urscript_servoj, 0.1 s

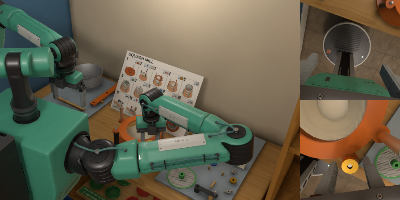R joints 111 64 -109 136 -83 83 38, 399 -262 136, -1 0 -100, 52 -85 -1, 44. L joints 129 22 -84 127 -49 84 -75, 285 18 328, 1 0 -100, 0 -100 0, 110. Torso joints 622. Base. Camera -575 -683 1108, 74 33 -58, 42 -91 3
servoj([1.9444, 1.1133, -1.9083, 2.3700, -1.4513, 1.4560, 0.6709]) # right
rq_move(154) # right
servoj([2.2541, 0.3816, -1.4648, 2.2235, -0.8595, 1.4646, -1.3023]) # left
rq_move(0) # left
set_torso([0.622])
set_base([0.000, 0.000, 0.0000])

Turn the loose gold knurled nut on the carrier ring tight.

servoj([1.9371, 1.1183, -1.8970, 2.3721, -1.4545, 1.4582, 0.1647]) # right
servoj([2.2550, 0.3816, -1.4640, 2.2223, -0.8583, 1.4657, -1.3027]) # left
